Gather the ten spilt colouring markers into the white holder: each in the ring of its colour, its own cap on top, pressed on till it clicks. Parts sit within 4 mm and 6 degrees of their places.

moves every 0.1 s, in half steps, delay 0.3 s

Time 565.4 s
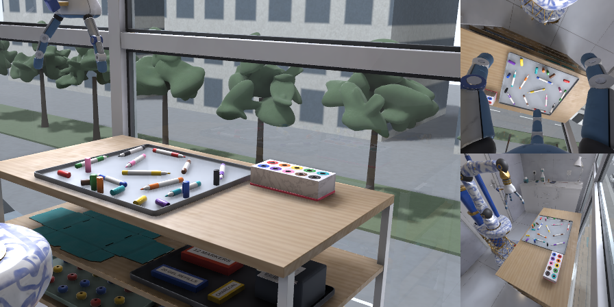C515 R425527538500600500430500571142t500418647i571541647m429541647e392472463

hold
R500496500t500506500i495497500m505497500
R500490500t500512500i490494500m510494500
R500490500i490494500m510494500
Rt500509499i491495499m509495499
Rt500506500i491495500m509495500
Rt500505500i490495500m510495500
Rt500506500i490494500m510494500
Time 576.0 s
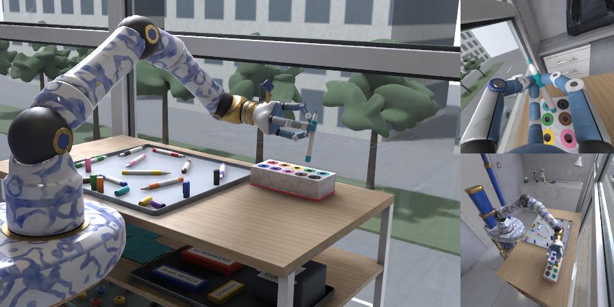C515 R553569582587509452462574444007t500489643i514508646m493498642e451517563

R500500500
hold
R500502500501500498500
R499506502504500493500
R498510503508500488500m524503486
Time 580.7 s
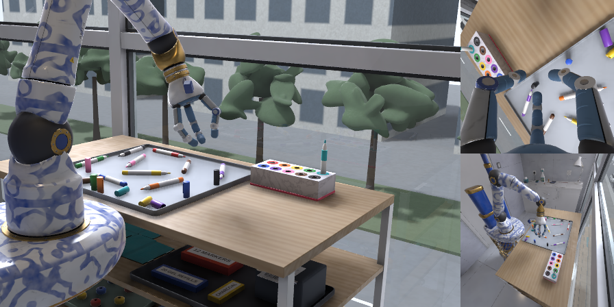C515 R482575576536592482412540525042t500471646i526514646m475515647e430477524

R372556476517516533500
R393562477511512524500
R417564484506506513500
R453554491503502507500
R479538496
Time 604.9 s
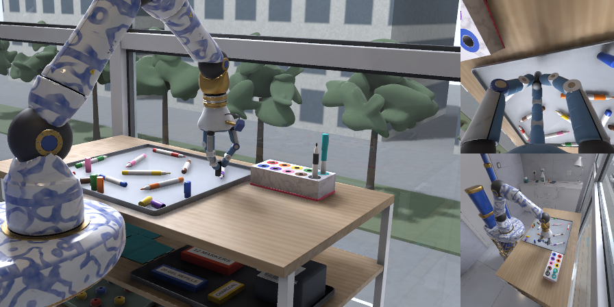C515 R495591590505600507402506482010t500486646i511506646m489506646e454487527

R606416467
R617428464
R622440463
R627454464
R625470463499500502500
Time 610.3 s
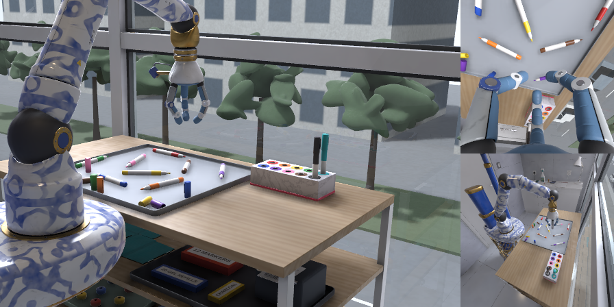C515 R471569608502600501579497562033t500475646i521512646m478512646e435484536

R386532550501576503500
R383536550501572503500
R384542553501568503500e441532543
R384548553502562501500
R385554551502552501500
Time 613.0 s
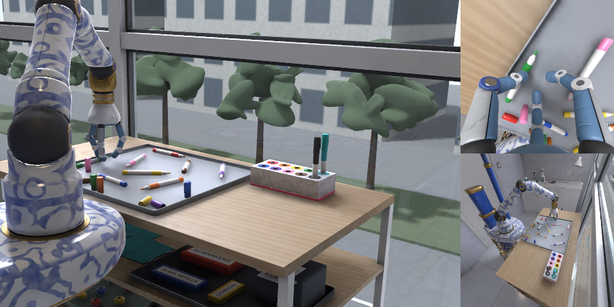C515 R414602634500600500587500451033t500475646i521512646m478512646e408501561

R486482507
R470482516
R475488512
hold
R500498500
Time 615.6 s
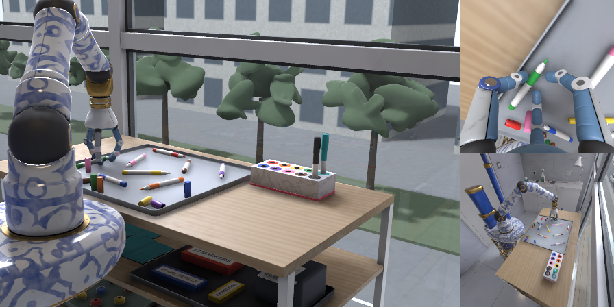C515 R411605635500600500587500450033t500475646i521512646m479512646e406504563

Rm519489488
Rt500517492i486490490m514490491
hold
Ri487489491
R500498500
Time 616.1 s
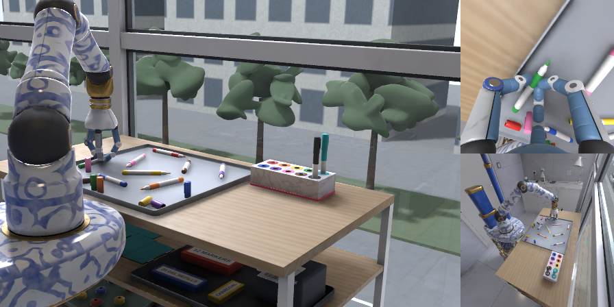C515 R411606635500600500587500450007t500483643i506507640m494507640e406504563

R500494500t500509496i494493496m505493496
R500486500t500497501i508501503m492501503
R500482500t500488503i519507505m482507505
R500478500t500487502i521509505m481508505
R501472498t500489502m484508504
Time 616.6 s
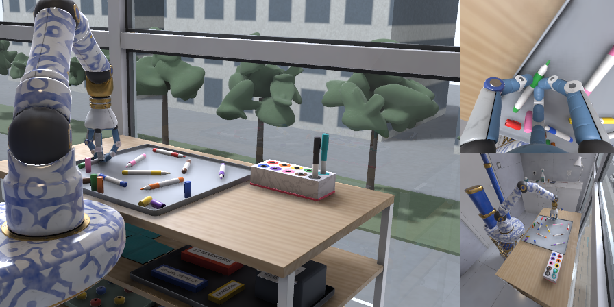C515 R411605635500600500587500450007t500483644i506507641m494507641e406504563

R501470498t500496501i507504502m493504502
R500478500i502501501
R500486500
Ri499499500
hold
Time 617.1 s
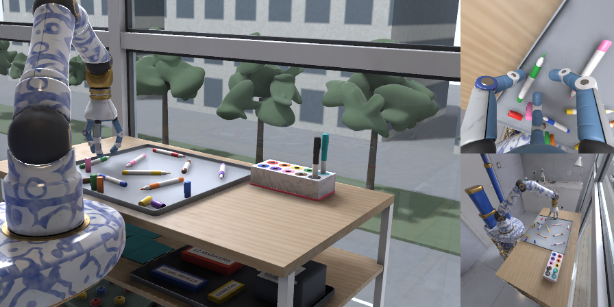C515 R411598635500600500587500450044t500470647i526515647m474515647e406501561

hold
R500514500500494500500t500504500i497498500m503498500
R500530500502488501500t500506500i495497500m505497500
R500534500502490501500i495497500
R501528498t500506500i495497500m505497500
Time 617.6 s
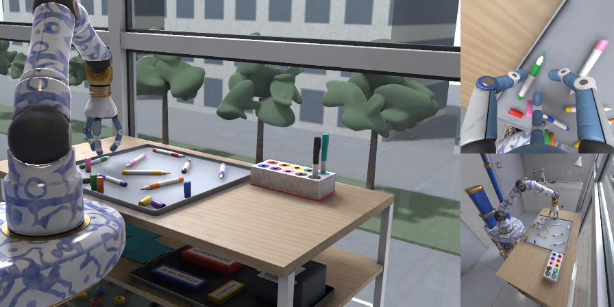C515 R411597635500600500587500451043t500470647i526515647m474515647e407501560

R501522498t500506500i495497500m505497500
R500516500t500506500i495497500m505497500
Rt500506500i495497500m505497500
Rt500506500i495497500m505497500
Rt500501500i497499500m505497500
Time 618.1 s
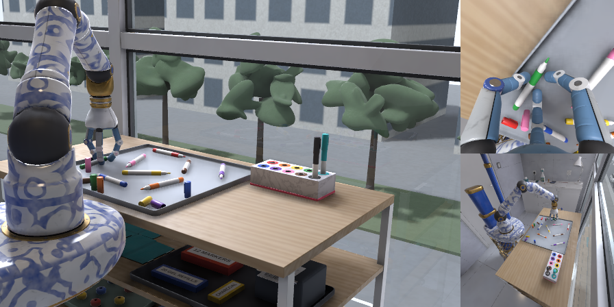C515 R411605635499600500590501456026t500480647i519511647m481511647e407503562

Rt500500499i500500499m505497499
Rm505496499
Rm505496499
Ri500499500m500499500
Rt500510496i489493495m509494495
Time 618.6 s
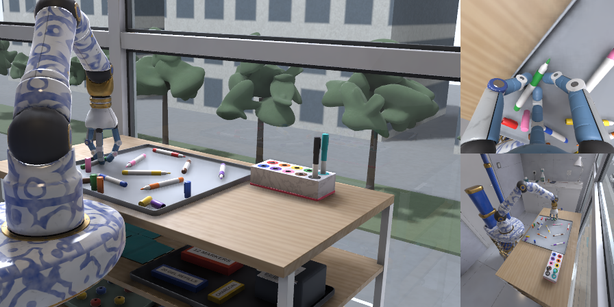C515 R411605635499600500590501456019t500482647i516509647m486509647e407503562

Rt500518491i479488488m519488487
Rt500524487i474485482m525484481
Rt500522488
Rt500522488i483487486m518486485
R503500499
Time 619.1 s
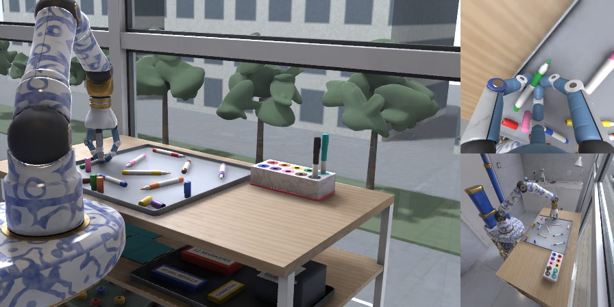C515 R410605635499600500590501456007t500483646i507507643m494507643e407503563

R503490499
R507472497
R520444492
R540422486498498499500
R570412477498490496500
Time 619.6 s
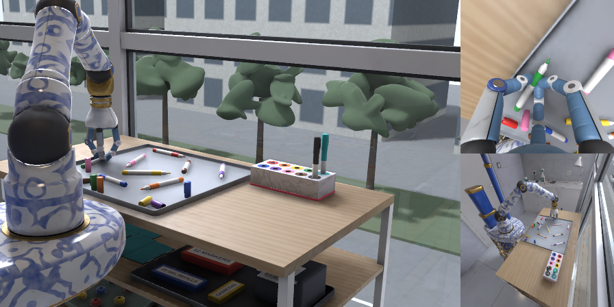C515 R411604635499600500590501455006t500484646i506507642m495507643e407503562

R593416468496476492500
R602430464490452486500
R601446466483430482500
R596460470475418479500
R591468471471414479500
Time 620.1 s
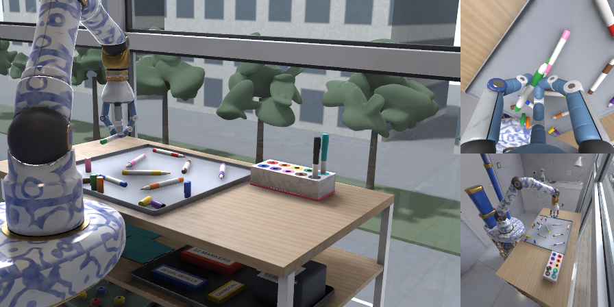C515 R428584629503600499594497467006t500484646i506507642m495507643e413494554

R582474473467412481500
R580478473463410483500
R579482475457410486500
R576484476451412487500
R574488475447414489500
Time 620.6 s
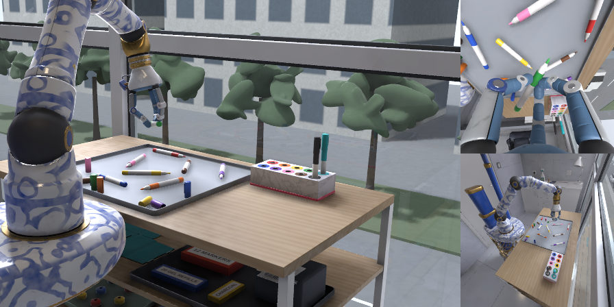C515 R452574621525596486588483544006t500484646i506507642m495507643e419492552

R574490475443416491500
R573490476438420495500
R572492478433424497500
R570494477430428497500
R571494475428430500500
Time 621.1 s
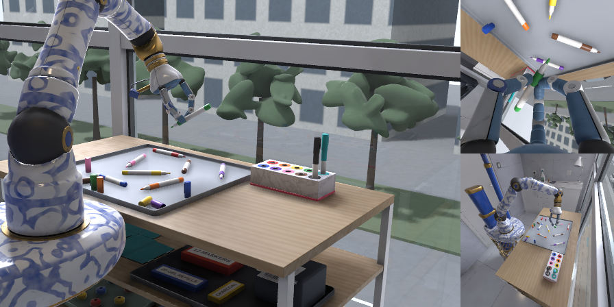C515 R473570613549583474528513595006t500484646i506507642m495507643e424493553

R570496477424434503500
R571498475418438504500
R570500477417442506500
R571498475415448509500
R572500473411452508500
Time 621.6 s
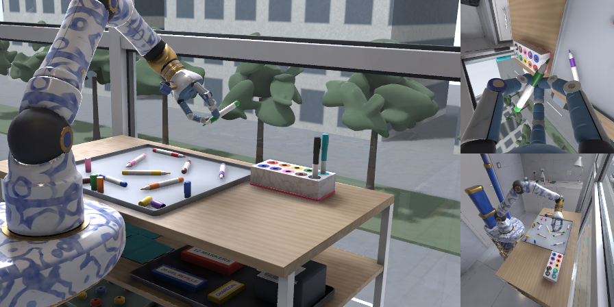C515 R493568606568563463471570565006t500484646i506507642m495507643e428497556

R574502475410458510500
R574504475409462512500
R577504474406468512500
R578506472406474512500
R579508471405478514500
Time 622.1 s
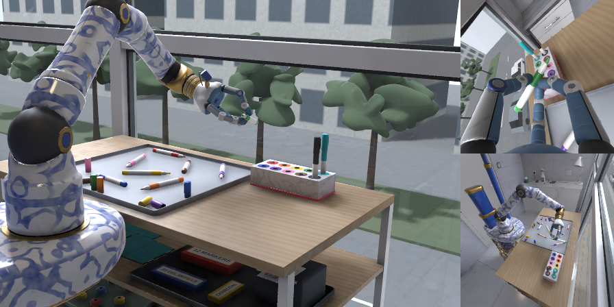C515 R512567599581538456450584480006t500484646i506507642m495507643e434502560

R585512469406484515500
R589516467410488513500
R586520468430494509500
R577522470452496507500
R557522475476498503500
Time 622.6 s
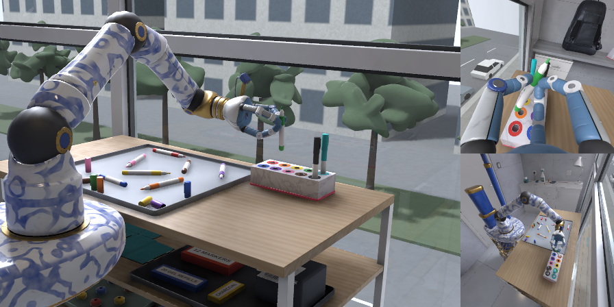C515 R534568591588510453452528417006t500484646i506507642m495507643e442513565

R535516483
R515510491
R504504498
hold
hold
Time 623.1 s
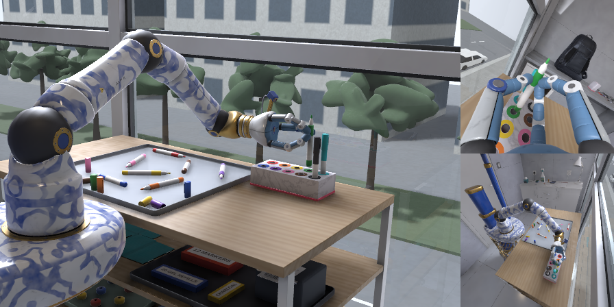C515 R550573585588499453453500412006t500484646i506507642m495507643e451522566

R500504500502500501500
R500510500504500501500
R500510500
R499510502
R499510502
R500510500
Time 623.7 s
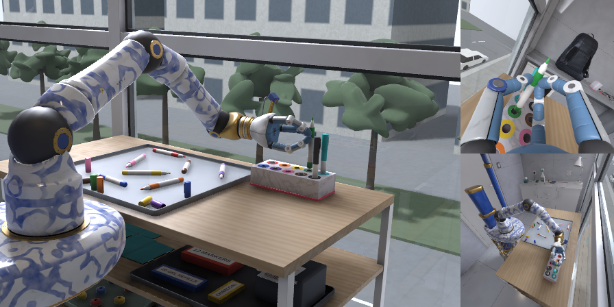C515 R550575585588500453453501412006t500484646i506507642m495507643e451523566

hold
R500502500
hold
R500500500
R500500500
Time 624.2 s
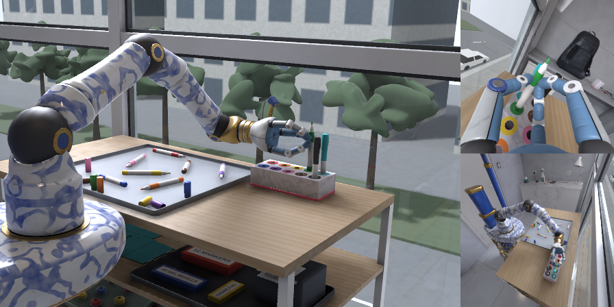C515 R550577585588500453453502412006t500484646i506507642m495507643e452525567

R500510500
R500520500
R500528500
R500532500
R500528500
R500518500
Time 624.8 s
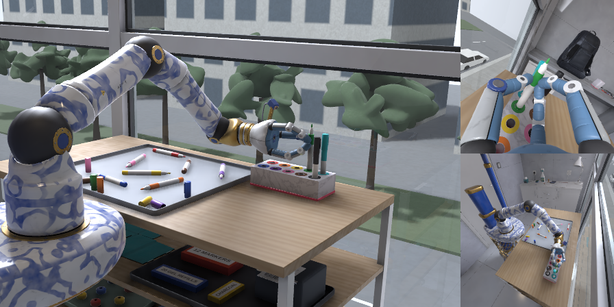C515 R550579585588500453453502412006t500484646i506507642m495507643e452526568

hold
hold
hold
Rt500512495i491493494m509492494
R497498501t500501500i499500500m501500500
